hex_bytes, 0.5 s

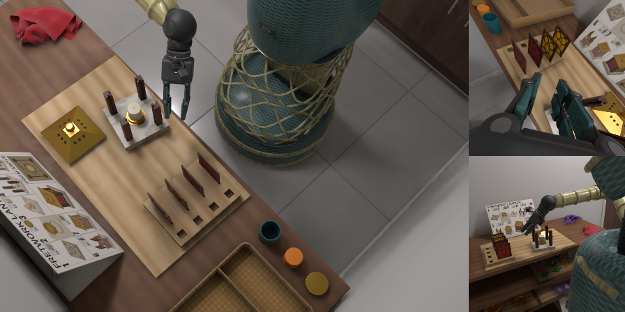R -84 1318 675, -5 76 -65, -100 0 7, 30. Camera 1506, 5 92 38, 100 -6 0

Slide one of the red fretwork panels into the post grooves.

97B5FC9E0AF37DD495BAA
